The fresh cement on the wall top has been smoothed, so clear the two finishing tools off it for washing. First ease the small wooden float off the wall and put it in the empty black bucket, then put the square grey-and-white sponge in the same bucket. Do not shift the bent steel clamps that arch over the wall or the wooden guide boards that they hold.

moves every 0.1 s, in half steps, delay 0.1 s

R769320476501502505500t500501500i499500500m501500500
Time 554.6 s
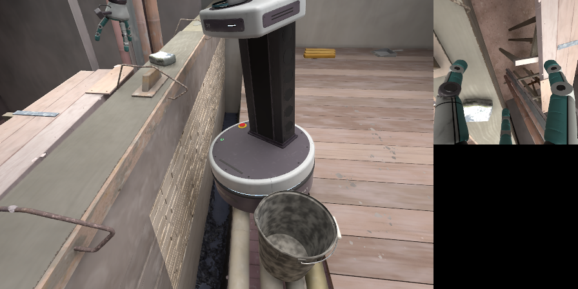C537 R409553475475597500436484576119t500431623i559534623m441534623e504425470

R772322475501508505500t500512500i490494500m510494500
R777324467497518505500
R784330459492532505500t500510499i491495499m509495499
R791334452489544503500t500507499i497498499m503498499
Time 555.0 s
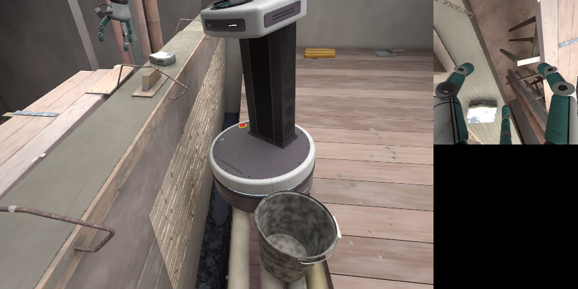C537 R411552473475597499442486580102t500442623i550529624m450529624e504425469

R799340443485558502500t500505500i496498500m504498500
R804346434483568501500t500500501i494497501m506497501
R811350431483574501500t500510502i477487499m523487499
R813352430481578500500t500501500i499499500m501499500
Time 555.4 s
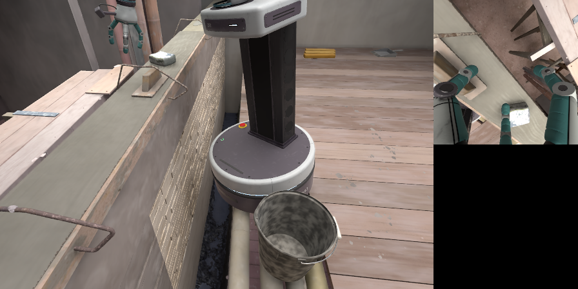C537 R420554465476597496479499598090t500447624i544525624m456525624e506423466

R812356432484578500500t500504500i497498500m503498500
R810360435485576498500t500497499i510506500m490506500
R806362439489570498500t500498499
R799364447491560499500i505503499m495503499
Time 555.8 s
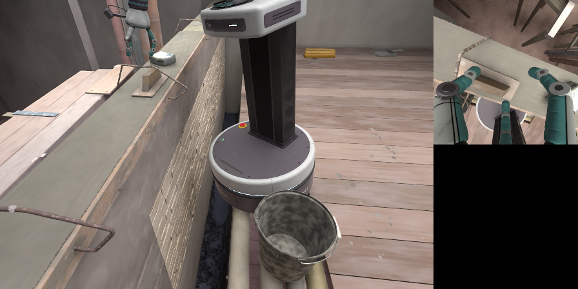C537 R432556456478597491530515594083t500450624i541524624m459524624e508423461

R787364454497548501500
R777364460502536501500
R765364464505522503500
R756362470510512503500
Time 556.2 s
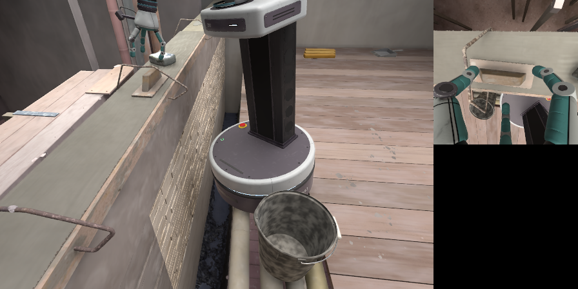C537 R440557452479597489557521579089t500449623i544526623m456526623e508423458

R750362474511506505500
hold
R754362459511506505500
hold
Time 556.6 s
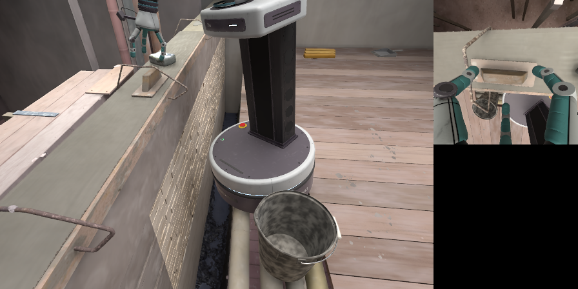C537 R440557451479597489558522578089t500449623i544526623m456526623e508423458

R751360467511504505500
hold
hold
R750366476t500502500i499499500m501499500
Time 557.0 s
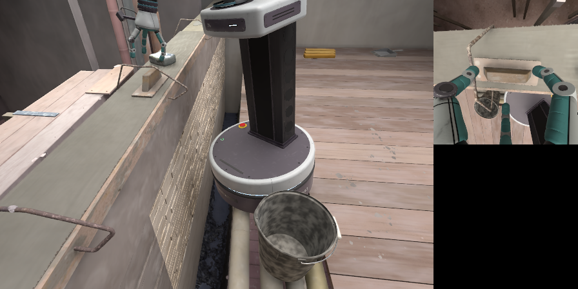C537 R440557449480597488559522578089t500449623i544526623m456526623e509423457

R751384479515500507500t500508500i495497500m505497500
R752404482515498507500t500507500
R750418481515498507500t500504500i495497500m505497500
R748424480i495497500m505497500
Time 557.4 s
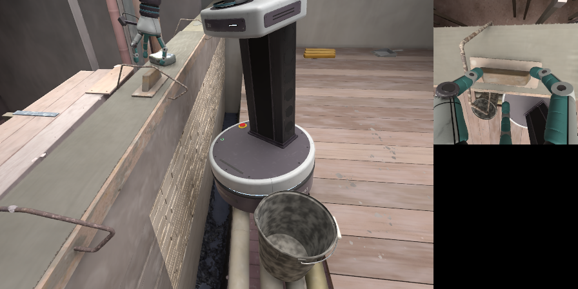C537 R441562450480597488557521579078t500455623i540523623m460523623e505425456

R746424480513502506500i495497500m505497500
R746420480t500496500i495497500m505497500
R749406478i496497500m504497500
R753394476i496497500m504497500
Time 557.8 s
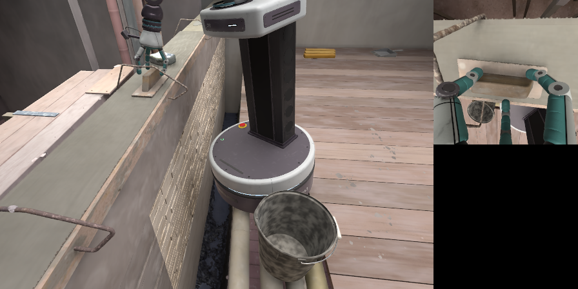C537 R441571450480597489556521580071t500454623i535520623m465520623e495434455

R753386476i496498500m504498500
R753384476512502507500i496498500m504498500
R753382476i496498500m504498500
R756382475i496498500m504498500
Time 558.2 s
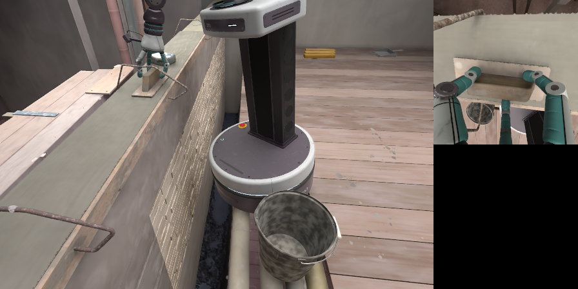C537 R441573450479597488555521581066t500452623i531518623m469518623e493436454

R756384475i496498500m504498500
R754384474i496498500m504498500
R752384475i496498500m504498500
Ri496498500m504498500
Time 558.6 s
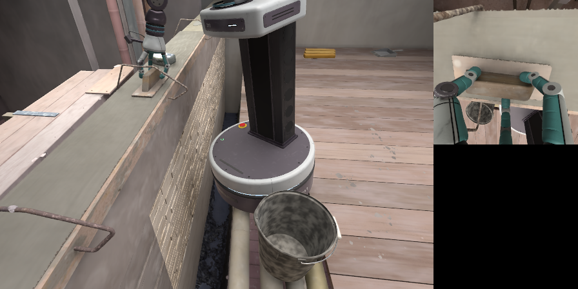C537 R442574450479597488555521581058t500452623i526515623m474515623e492437453

Ri496498500m504498500
Ri496498500m504498500
Ri496498500m504498500
Ri496497500m504498500
